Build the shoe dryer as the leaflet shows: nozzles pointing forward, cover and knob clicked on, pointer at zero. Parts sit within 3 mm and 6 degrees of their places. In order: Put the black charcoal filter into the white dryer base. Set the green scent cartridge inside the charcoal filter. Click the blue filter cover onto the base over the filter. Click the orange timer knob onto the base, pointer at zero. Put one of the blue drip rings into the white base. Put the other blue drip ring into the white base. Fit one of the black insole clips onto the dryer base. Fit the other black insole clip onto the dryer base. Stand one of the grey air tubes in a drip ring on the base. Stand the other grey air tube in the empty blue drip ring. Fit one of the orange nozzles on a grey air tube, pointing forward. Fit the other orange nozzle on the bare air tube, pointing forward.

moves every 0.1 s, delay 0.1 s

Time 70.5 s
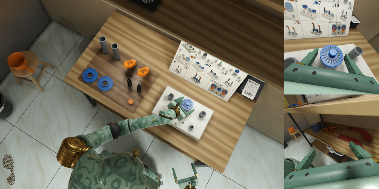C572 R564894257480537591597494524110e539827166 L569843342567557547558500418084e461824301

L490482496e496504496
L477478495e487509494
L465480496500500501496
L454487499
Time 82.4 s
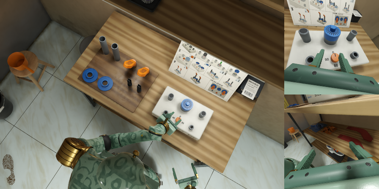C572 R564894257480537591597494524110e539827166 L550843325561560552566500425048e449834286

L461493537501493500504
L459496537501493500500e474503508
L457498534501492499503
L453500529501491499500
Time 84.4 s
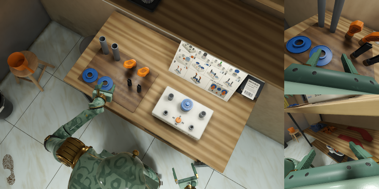C572 R564894257480537591597494524110e539827166 L448851377519556581597499477065e384824285

L486508511500498501500e497497502
L493505505
L497501502500499500500
hold
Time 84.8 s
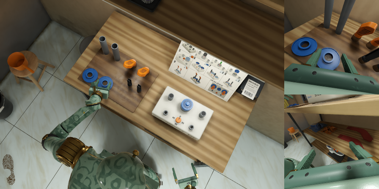C572 R564894257480537591597494524110e539827166 L443854381517556581598500480065e382822286

L500500500
hold
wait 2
L500501500
L499507502
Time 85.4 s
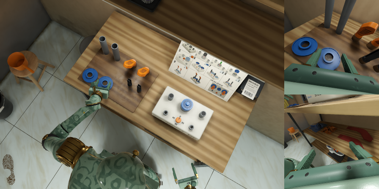C572 R564894257480537591597494524110e539827166 L443854381516556581598500480065e382822286

L499513503
L499517504
L500517505
L500514505
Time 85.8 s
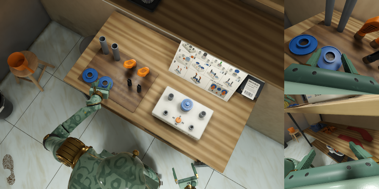C572 R564894257480537591597494524110e539827166 L442860383516556581598500480065e383823286

L500511504
L500507502
L500503502501500500460
L500501501501500500460
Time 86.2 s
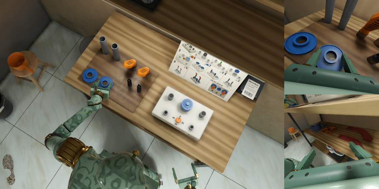C572 R564894257480537591597494524110e539827166 L443864384516556581598500480064e385824287

L501501500500500500460
L500501500500500500490
L500501500500500500490
L500501500499500500490
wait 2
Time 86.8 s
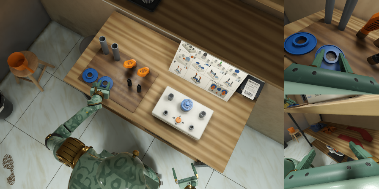C572 R564894257480537591597494524110e539827166 L443864385517555582598500480045e385824287

L500501500500500500500
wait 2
L501490499
L504479498500501500500
L510467496500503500500e495495506
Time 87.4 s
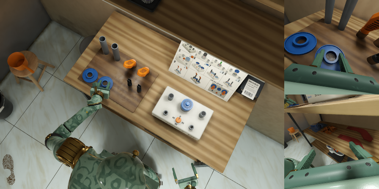C572 R564894257480537591597494524110e539827166 L443861384517556581598500480045e384823288

L517460493500504500500
L526459490500505500500
L532461488500505500500
L538465486500505500500
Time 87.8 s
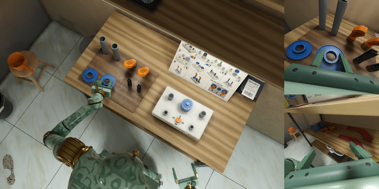C572 R564894257480537591597494524110e539827166 L450847382521555581597500475045e384822290

L542469484500506500500e526511512
L544474483500507500500e530513511
L545477483500507500500e533512512
L547479483500508500500e536511512
